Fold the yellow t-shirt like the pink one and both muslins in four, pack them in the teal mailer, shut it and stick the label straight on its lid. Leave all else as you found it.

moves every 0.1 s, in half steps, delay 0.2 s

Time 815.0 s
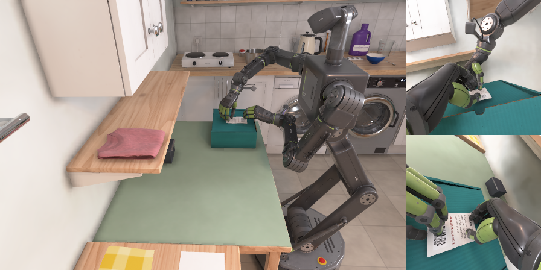C530 R534667588499600499435498424022t514528624i521565625m504565625r487566622l472567609e600599660 L557661587430549552562578509016t515469624i521438625m504437625r488437621l472435609e595668488

Le515506500
hold
Rt501500500 L499498498
hold
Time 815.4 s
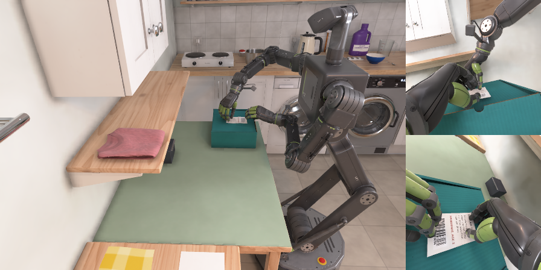C530 R534667588499600499435498424021t515529625i521565625m503565626r487566622l472567609e600599660 L559661587430549552562578509016t515469624i521438625m504437625r488437621l472435609e598669488

Rm501500500
hold
hold
hold
Rt501499499
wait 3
Rt500505500i499498500m500499500 L493498483499508498500
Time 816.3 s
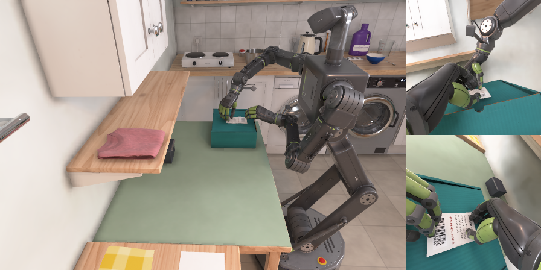C530 R534667588499600499435498424022t515528624i521565625m505565625r487566622l472567609e600599660 L559661587430549552562578509016t515469624i521438625m504437625r488437621l472435609e598669488

R504510501t501508498i499496499 L489496466499514496500
L487494458498516494500
Rt500506499m500499500 L489494459498516494500
R504510501t499495502i500503501m499502501 L487492460498518494500
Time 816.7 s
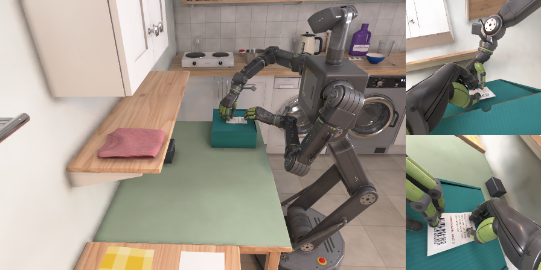C530 R534667588499600498435498424016t516533623i521563625m504564625r487566622l472567609e600599660 L557661583434551556563577504016t515469624i521438625m504437625r488437621l472435609e596669482

R504510501 L488492462498518494500
Rt499493502i501504502m499503502 L490494461498516494500e471478439
Rt499492502i501505502m500504502 L490496461500514494500
Rt499491502 L487498460500512494500
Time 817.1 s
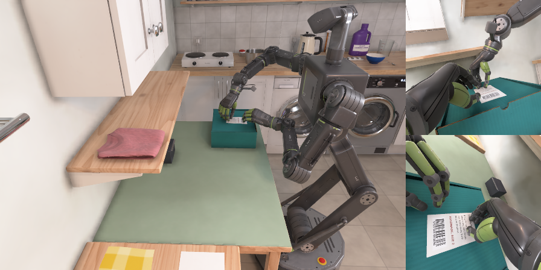C530 R534667588498600498435498424013t515535623i520562624m504563624r487566622l472567609e600599660 L555660574445554563567574495016t515469624i521438625m504437625r488437621l472435609e590666469

R504512501i501506501 L487502460499510496500
Rt499491501 L487504460499510498500
Ri500506501m500504501 L488504462499510496500
R504510501t499491502m500504502 L486504462499508496500e488472449
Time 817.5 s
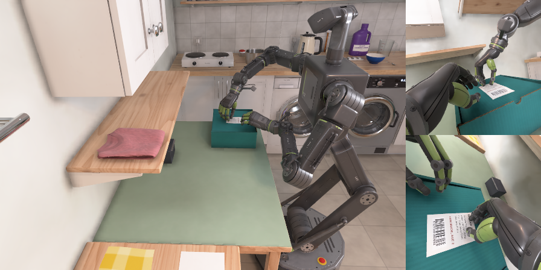C530 R534667588498600498435498424017t515532624i521563625m504564625r487566622l472567609e600599660 L553660566452556567569572488016t515469624i521438625m504437625r488437621l472435609e586661456

Ri500505501 L485504461499508498500e491470451
Ri500505501m500504502 L487506460499510496500e497470449
Rt499493501 L488504464499508496500e500474454
Ri500502501 L494502477e499484473
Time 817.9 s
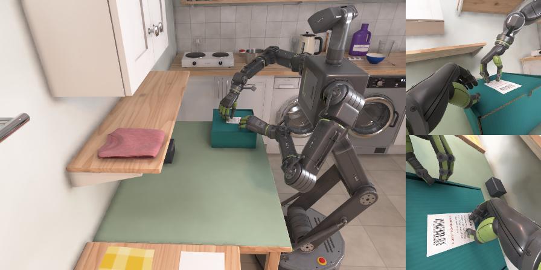C530 R534667588499600499435498424022t515529624i521566626m504564625r487566622l472567609e600599660 L550661558458558570569570483016t515469624i521438625m504437625r488437621l472435609e585655445

hold
Rt500494501
Ri500501500
R502510501t500496501
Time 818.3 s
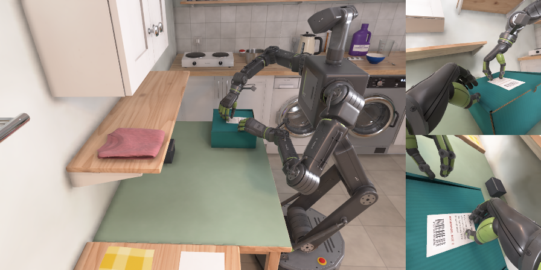C530 R534667588499600499435498424024t515526625i521566626m504565626r487566622l472567609e600599660 L549662554461559571570569481016t515469624i521438625m504437625r488437621l472435609e584652439

Rt500497501
Ri500500501
Rt500498501i500499500 L500502500
Rm499504501 L500504500
Rt500499500m499503500 L500504500
Rt500499500 L501504498
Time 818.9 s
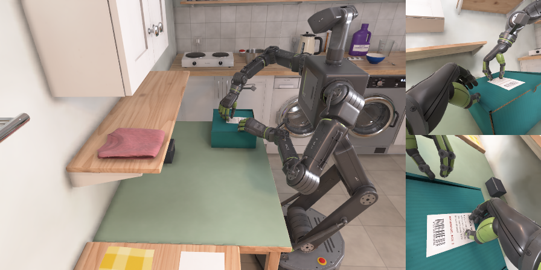C530 R534667588499600499435498424025t515526625i521566626m504565626r487566622l472567609e600599660 L549662554461559571570569481016t515469624i521438625m504437625r488437621l472435609e585652439

Rt500499500i500499499 L501506498
Rt500499500m500501501 Lt500501501
Rt501500500i500499500m500500501 Lt499503501
L498504501
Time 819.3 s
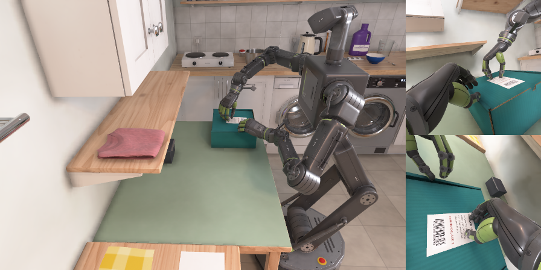C530 R534667588499600499435499424025t515527625i521565626m503567625r487566622l472567609e600599660 L549663554461559571570569481014t516467623i521438625m504437625r488437621l472435609e585652439

Rt500501500m501500500 L498504501500502500500t499504501
R504510501t500502500m501499500 Lt498505501
L500502500500500500500t498506502
Rt500502500 Lt498507502
hold
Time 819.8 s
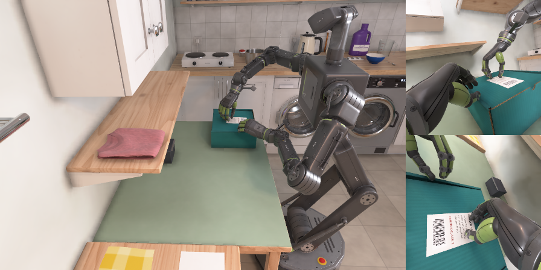C530 R534667588499600499435498424024t515527625i521565626m504566625r487566622l472567609e600599660 L549663554462558572569569481013t516466624i521438625m504437625r488437621l472435609e585652438

Rt501502500m500499501 Lt498508501
R502508499
Rt501503499m500499500 L500506500t498509501
R506506500m500499500
R511506501 L499504498t497510502
R515504500m499499500 Lt497511502
R518504499t500499500
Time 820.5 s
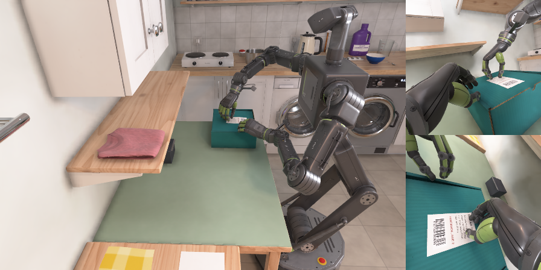C530 R534667588499600499435498424021t515529624i521564625m504565625r487566622l472567609e600599660 L549663554461558572569570481014t516466624i521438625m504437625r488437621l472435609e585652439

R518506497 Lt496511502
R516506498
R516506500 L500504500t496512502
R518506499m501501501
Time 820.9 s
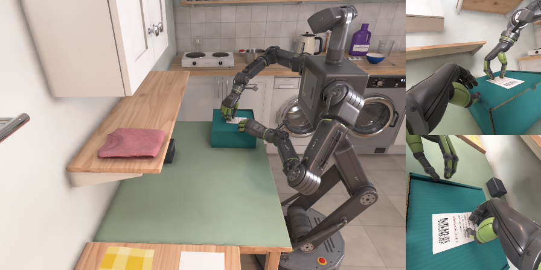C530 R536667588499600499435498424020t515530624i521564625m503564625r487566622l472567609e602599661 L549663554461558572569569481014t516467624i521438625m504437625r488437621l472435609e585652438

R516504498t500499501 Lt496512502
hold
L501504498t496512502
hold
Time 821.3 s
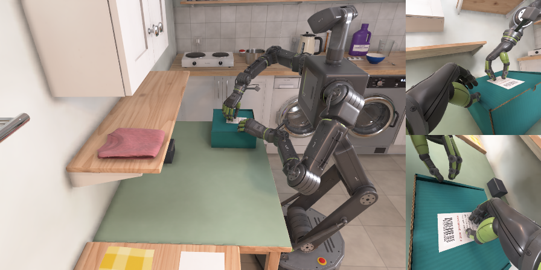C530 R539667588498600499435498424021t515529624i521565625m504564625r487566622l472567609e604599661 L549663555461558572569569481015t515468624i521438625m504437625r488437621l472435609e585652439

Rt500499500m500501500 Lt496513501
R508506500
R514506498 L502504499
R520506497
R522508498
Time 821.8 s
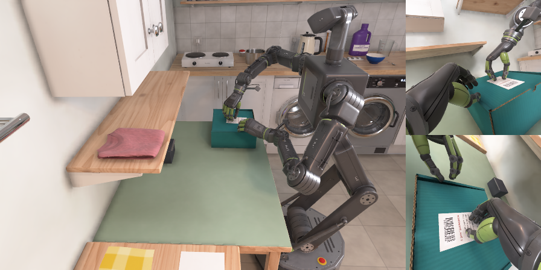C530 R539667588499600499435498424020t515530624i521565626m504565625r487566622l472567609e604599661 L548663555461558572569570481016t515469624i521438625m504437625r488437621l472435609e585652439

R522508498
R522508498t501497501 L501504498
R520508499
R522508498 Lt497512502
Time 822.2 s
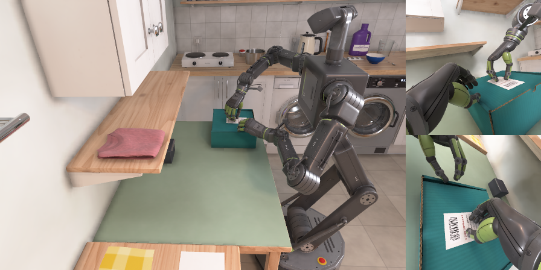C530 R542667588498600498435498424020t514530624i521565625m504565625r487566622l472567609e606599662 L548663555461558572569570481017t515469624i521438625m504437625r488437621l472435609e585652439

R522508498
R522508498t502496501
R522508498
R522508498t503495501
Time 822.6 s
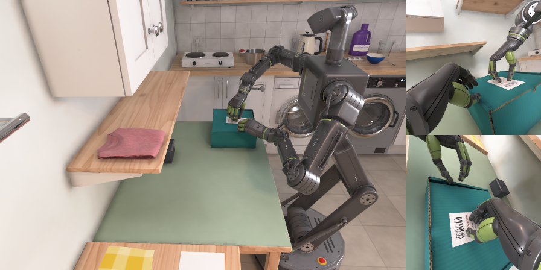C530 R546667587498600499435498424020t514530624i521565625m504565625r487566622l472567609e609599663 L548662555461558572569570481017t515469624i521438625m504437625r488437621l472435609e585652439

R522508498 L503504497
R522508498i500501500
R522508498 Lt497511501
R522506498m499500501
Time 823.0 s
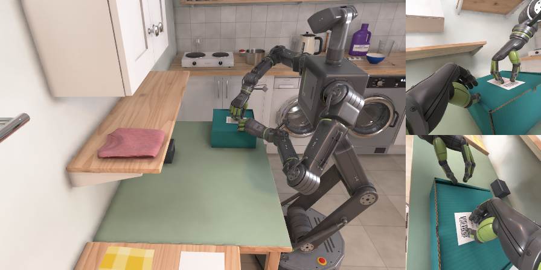C530 R549668587499600499435498424020t514530624i521565625m504565625r487566622l472567609e611599663 L548662555461558572569570481017t515470625i521438625m504437625r488437621l472435609e585652439

R522506498t502495501
R520508499t502496500
R520508499i500499500
R522508498m501500500 Lt497510502
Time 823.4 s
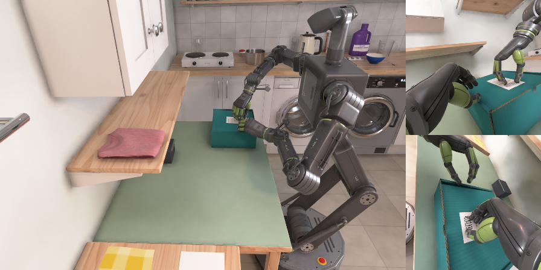C530 R553668587499600499435498424022t516528625i521565625m503565625r487566622l472567609e613599664 L548662555461558572569570481017t515470624i521438625m504437625r488437621l472435609e585652439

R519506501501500498500
R513506509t499500500
R509506516t499502500
R505508519t498503500
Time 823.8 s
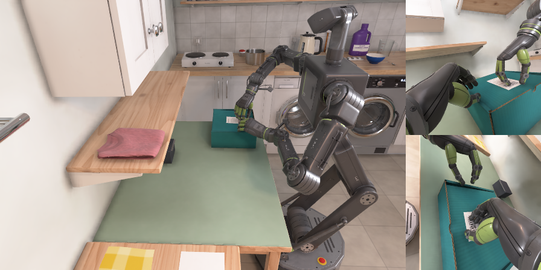C530 R556668587498600498435498424025t517525624i521565625m504565625r487566622l472567609e616599664 L549662555461558572569570481017t515469625i521438625m504437625r488437621l472435609e585652439

R498506517t499503500
R489506511
R481506507i500498500 L500504500
R477506506
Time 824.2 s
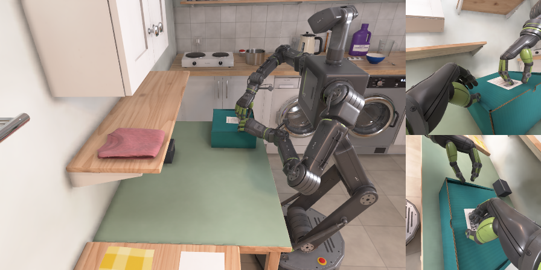C530 R556668589499600498436498424023t515528624i521566626m504565625r487566622l472567609e619599665 L549662554461558572569570481017t515469625i521438625m504437625r488437621l472435609e585652439

R474506505t498501500m500502501 Lt498510501
R474506503t497501500
R476504502i499502500
R476504504t496502499
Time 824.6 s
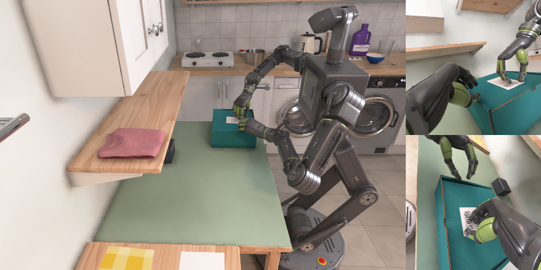C530 R552668590499600499435499424020t517528625i521563625m504564625r487566622l472567609e616599664 L549662555461558572569570481017t514469625i521438625m504437625r488437621l472435609e585652439

R476504502m500503501
R476504502i500502500 Lt499510501
R476504502t498501500
R476504502i500503501m499504502
